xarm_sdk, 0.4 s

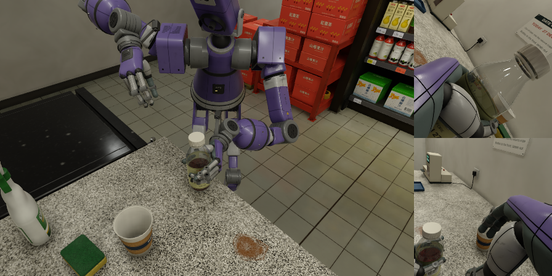R 498 -187 281, 23 39 -89, 97 -5 23, 58, tips 15 11 124, 24 83 125, 6 83 125, -10 40 66. L 588 -80 111, 53 -85 -2, -85 -53 -4, 45, tips 20 -26 121, 22 -104 125, 4 -69 123, -15 -71 120. Camera 1120 -15 658, -77 -2 -64, -4 100 1
right.set_servo_cartesian([498.1, -187.0, 281.2, 165.8, -22.8, 92.8])
right.set_gripper_position(509)
right.move_thumb(15.0, 10.6, 124.4)
right.move_index(23.6, 83.2, 125.4)
right.move_middle(6.0, 83.1, 125.2)
right.move_ring(-10.1, 40.2, 66.5)
left.set_servo_cartesian([588.4, -80.3, 111.3, -113.8, -87.4, -124.1])
left.set_gripper_position(402)
left.move_thumb(20.2, -25.9, 120.9)
left.move_index(21.9, -103.9, 124.9)
left.move_middle(4.3, -68.8, 123.0)
left.move_ring(-14.9, -71.2, 120.4)

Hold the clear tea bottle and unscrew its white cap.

right.set_servo_cartesian([502.4, -176.6, 267.5, 163.1, -26.5, 94.0])
right.move_thumb(15.1, 10.3, 124.5)
right.move_index(23.7, 83.6, 125.5)
right.move_middle(6.0, 83.6, 125.3)
right.move_ring(-10.1, 40.2, 65.9)
left.set_servo_cartesian([576.2, -99.2, 126.4, -114.7, -71.1, -123.7])
left.set_gripper_position(270)
left.move_thumb(20.7, -63.5, 103.7)
left.move_index(22.3, -93.3, 128.0)
left.move_middle(4.9, -55.9, 117.4)
left.move_ring(-12.6, -57.8, 116.3)
